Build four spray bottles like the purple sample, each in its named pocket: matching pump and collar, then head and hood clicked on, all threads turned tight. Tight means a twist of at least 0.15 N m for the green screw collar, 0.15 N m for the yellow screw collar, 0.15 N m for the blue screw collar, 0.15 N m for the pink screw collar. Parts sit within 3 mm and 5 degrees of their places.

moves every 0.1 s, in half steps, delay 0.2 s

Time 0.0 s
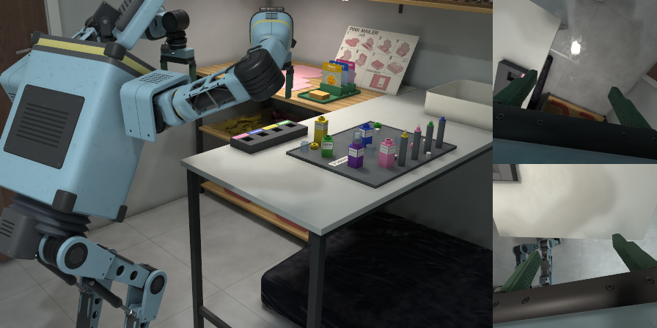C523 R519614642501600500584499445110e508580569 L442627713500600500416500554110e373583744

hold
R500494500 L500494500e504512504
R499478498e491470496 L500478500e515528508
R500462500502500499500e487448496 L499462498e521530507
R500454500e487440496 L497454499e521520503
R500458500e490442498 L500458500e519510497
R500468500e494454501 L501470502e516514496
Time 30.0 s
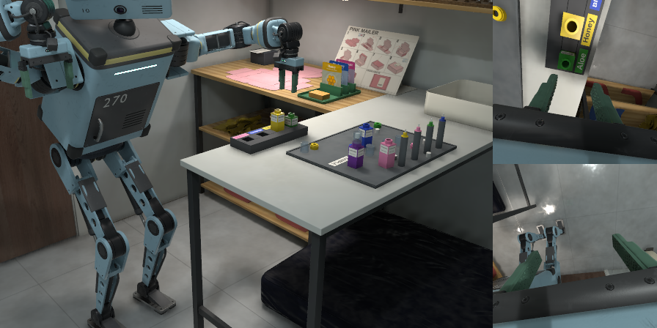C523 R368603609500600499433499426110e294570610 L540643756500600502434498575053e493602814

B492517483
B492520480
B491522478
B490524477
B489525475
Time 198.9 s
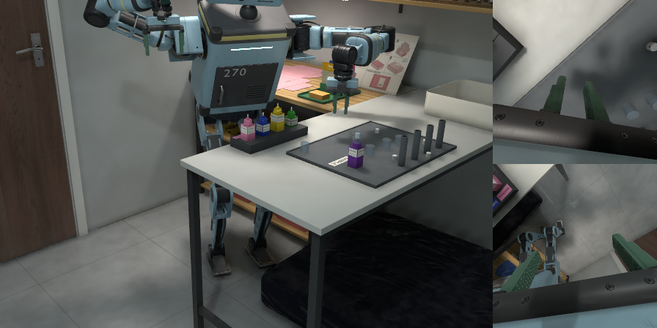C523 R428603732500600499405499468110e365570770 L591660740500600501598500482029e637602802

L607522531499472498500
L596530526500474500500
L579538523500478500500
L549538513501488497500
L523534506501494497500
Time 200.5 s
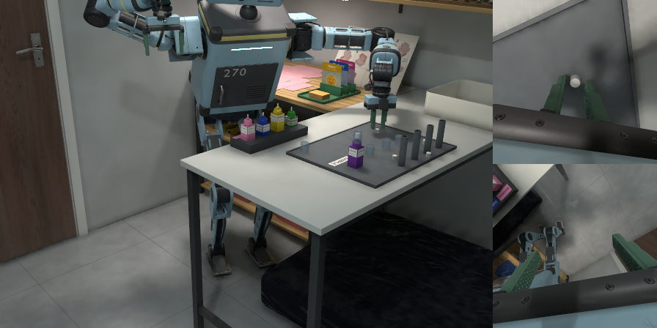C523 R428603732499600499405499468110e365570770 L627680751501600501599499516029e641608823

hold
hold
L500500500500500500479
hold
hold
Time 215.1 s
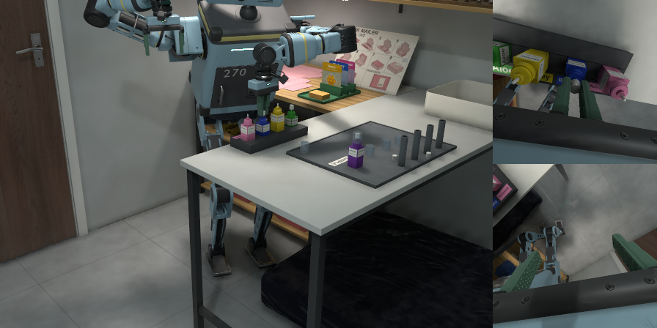C523 R428603732499600499405499468110e365571770 L517657726500600500426500433015e588593751

hold
hold
hold
L499506498
L499510498500500500514
L500508500
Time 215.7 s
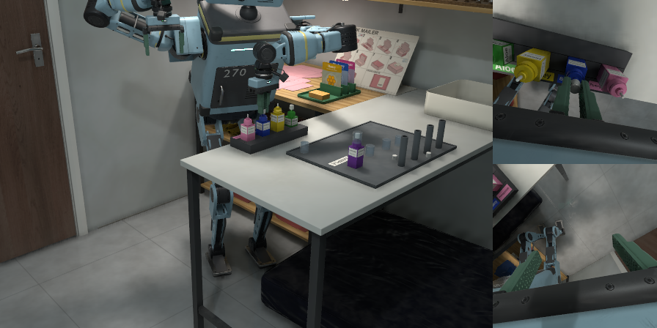C523 R428603732499600499405499468110e365570770 L517655727501600500426501433015e589592752

hold
hold
L500496500
L501476502
L507454505
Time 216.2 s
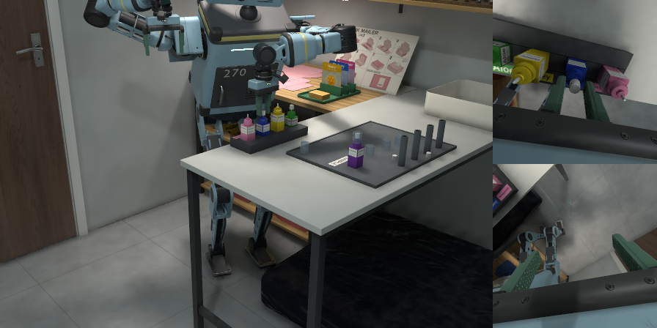C523 R428603732499600499405499468110e365570770 L517657726501600500426501433029e588593751

L536446518
L569450535
L595466546
L609482553e598486570
L615492554
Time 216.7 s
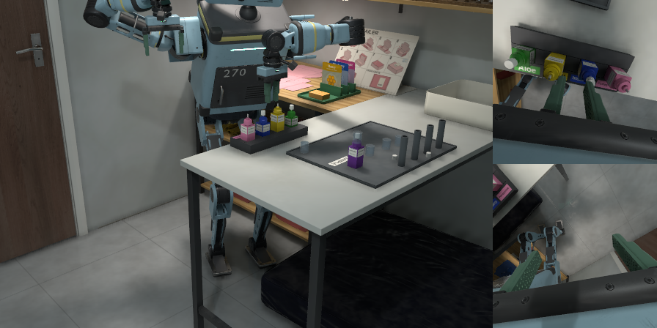C523 R428603732500600499405499468110e365571770 L527645732500600500426500433029e596588756

L615496554
L613496555
L613496555
L616498556
L616498556e561518626
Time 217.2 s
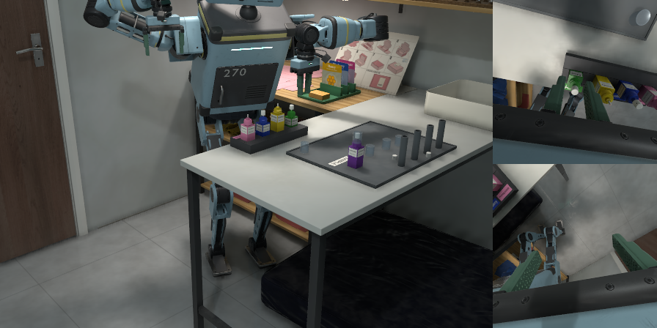C523 R428603732500600499405499468110e364571770 L558643747500600500426500433029e623588779

L615496554e550520631
L615496554e537528631
L615496554e524526631
L616496556
L615496554
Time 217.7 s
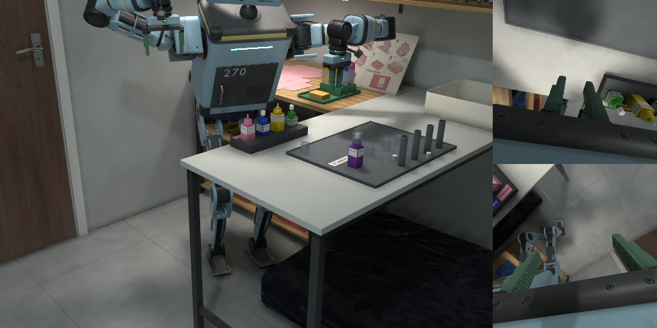C523 R428603732500600499405499468110e364570770 L589642762500600501426500433029e639594815

L613498555
L615496554
L615496554
L616496556
L616496556
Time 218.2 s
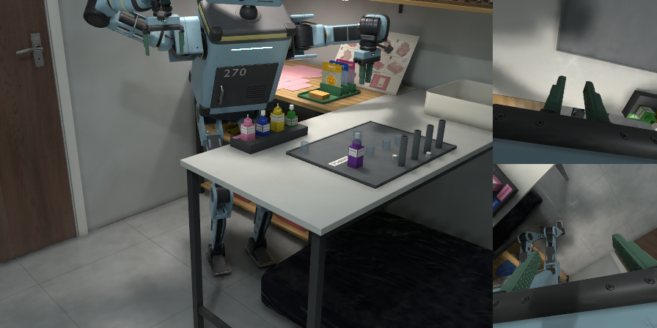C523 R428603732500600499405499468110e365570770 L619641777499600501426500433029e639603847

L615496554e482514545
Re498500501 L614496553e487516531
L614496553e490512521
L614496553e495504512
L604504551e498500505
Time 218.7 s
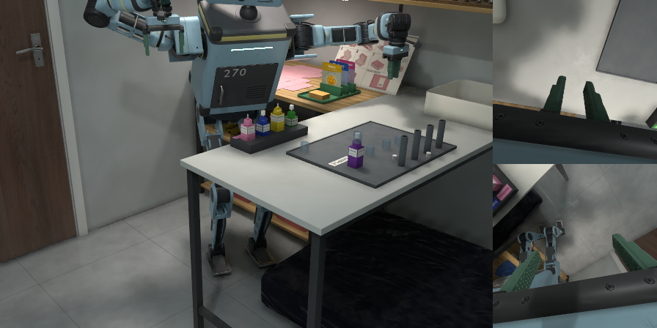C523 R428603732500600499405499468110e365571770 L650640793499600501426500433029e634608862

L589508543e500498500
L565514528501500497500e503498496
L541518515
L521512505
hold
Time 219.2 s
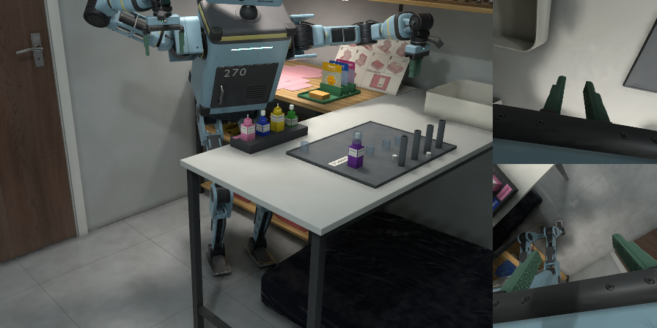C523 R428603732499600499405499468110e365570770 L673642804499600502426500433029e633608864

L501500497
hold
hold
hold
hold
B500498500
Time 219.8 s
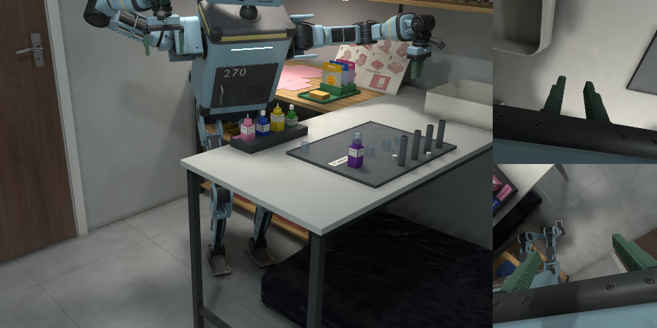C523 R428603732499600499405499468110e365570770 L675643804500600502426501433029e633608864

B501497501
B501495501
B501493502
B501491502
B502490503
B502488503
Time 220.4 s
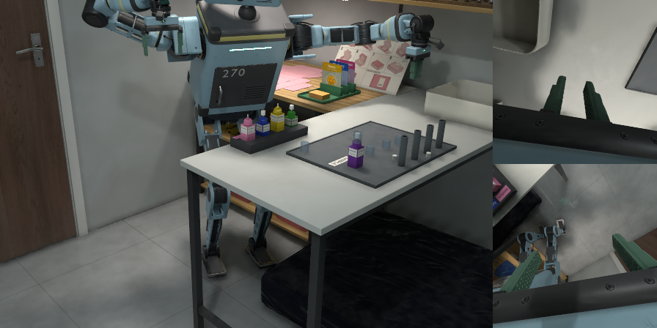C523 R426603731499600499405499468110e363570768 L673643804500600502426501433029e631608864

B503487503
B503485504
B503483505
B503482505
B503480505
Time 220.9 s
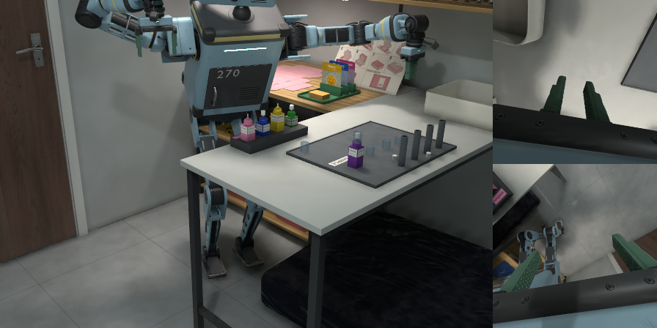C523 R422603727499600499406499466110e358570763 L667643803500600502427501432029e624608862

B504479505
B504478505
B504476506
B505474507
B505473507
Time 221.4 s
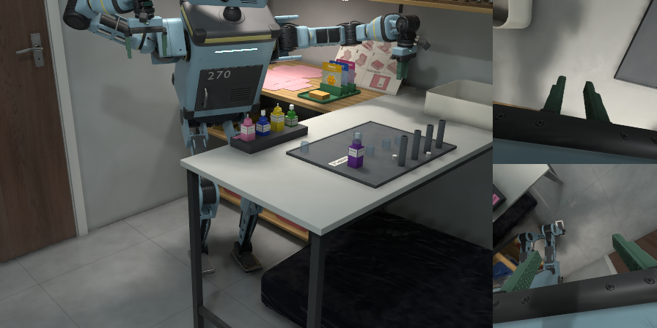C523 R414603720499600499406499465110e349570755 L658643801500600502428501430029e614608859

B505472507
B505471508
B506470508
B506469508
B506467508
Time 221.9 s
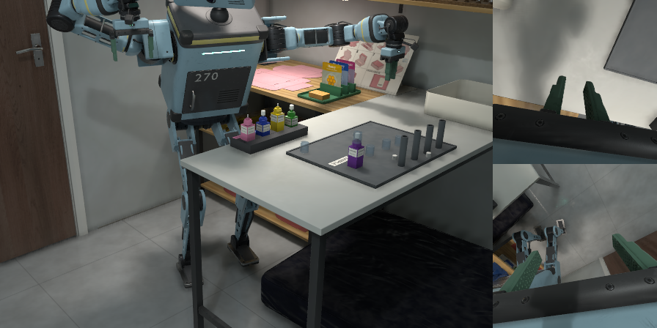C523 R403603710499600499407499462110e338570744 L645643798500600502430501428029e599608855

B506466509
B506465509
B507465509
B507464509
B507463510
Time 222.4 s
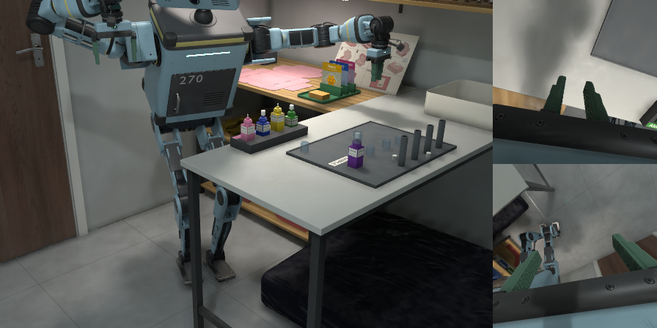C523 R391603699500600499409499459110e324570730 L630643794499600502433501426029e582608849

B507462510
B507461510
B507461510
B507461510
B507461510
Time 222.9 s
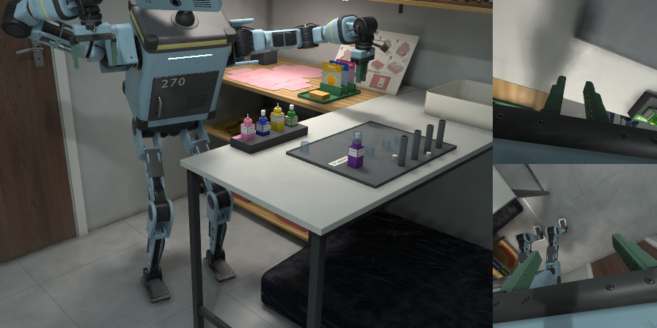C523 R377603684500600499410499456110e310570713 L613643789499600502435501424029e563608842

B508460510
B508460511
B508459511
B507459510
B507459510
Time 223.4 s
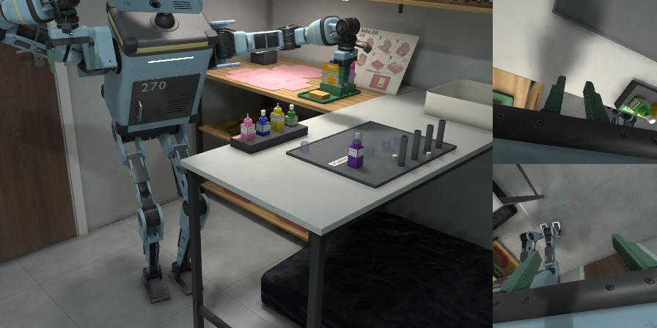C523 R364603669500600499412499452110e295570695 L595643782499600502438501421029e543608834

B508460511
B508460511
L502502499 B507460510
B507460510
B507460510
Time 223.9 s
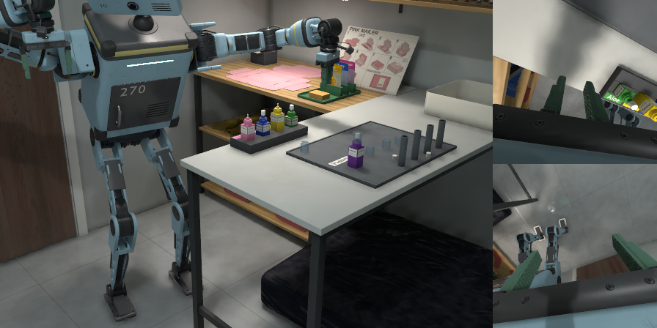C523 R351603652500600499414499449110e281570676 L577643775499600502442501419029e523608825

B507461510
B508461510
B508461510
B507463510
B506464510
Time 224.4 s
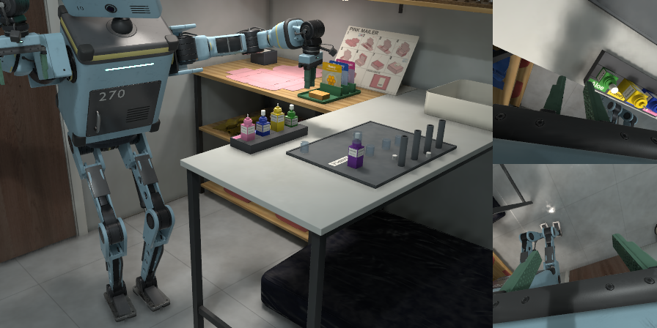C523 R338603636500600499416499445110e268570656 L559643767499600502445501417029e504608815

B506464509
B507464509
B507465509
B506466509
B506467508
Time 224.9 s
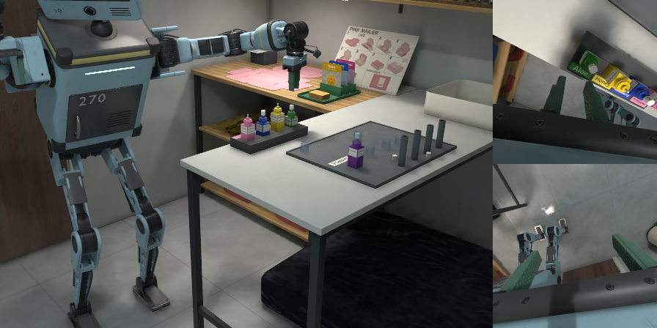C523 R327603621500600499418499442110e256570638 L544643760499600502448501415029e486608805

B506468508
B506470508
B505471508
B505472507
B505473507
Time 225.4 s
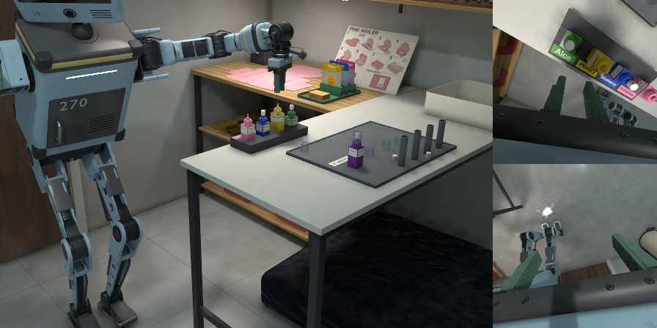C523 R318603606500600499420499440110e246570622 L530643752499600502451501413029e471608796

B505474507
B504476506
B504477506
B504479505
B504480505
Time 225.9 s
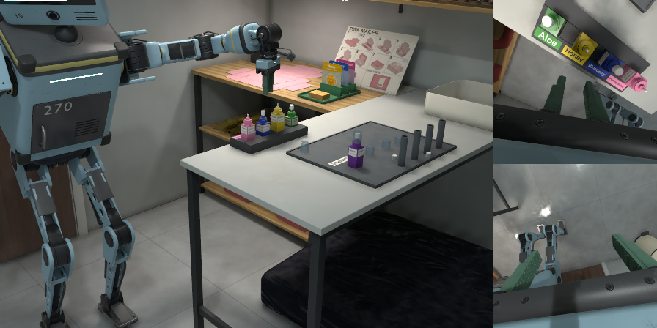C523 R311603594500600499422499438110e239570608 L519643746499600502453501412029e459608788

B503482505
B503483505
B503485504
B502487503
B502488503
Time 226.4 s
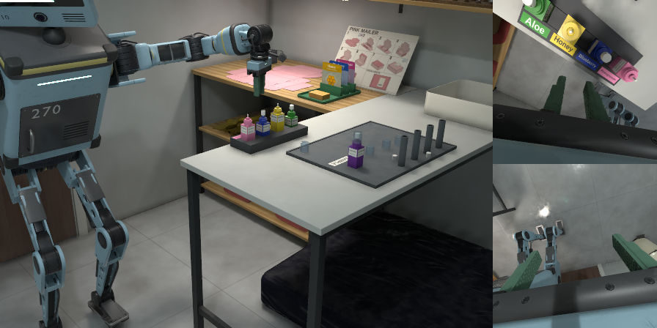C523 R306603586500600499423499436110e234570598 L511643742499600502455501411029e450608782

B502489503
B502491502
B501493501
B501495501
hold
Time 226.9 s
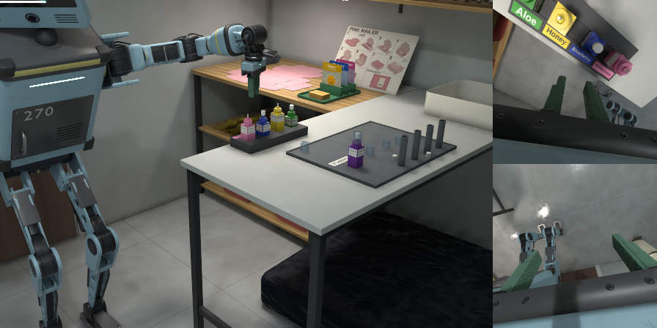C523 R303603580500600499424499435110e231570592 L506643738499600502456501410029e445608779

B500499501
B501499501
B505499502
B511498503
B517497504
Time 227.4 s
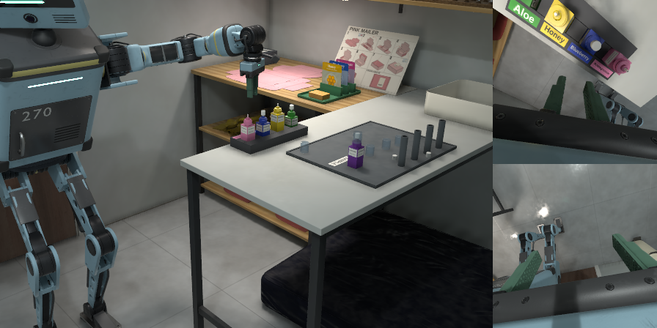C523 R303603579500600499424499435110e230570590 L505643738499600501456501410029e444608778

B523496506
B528495507
B533494509
B537494510
B542493511
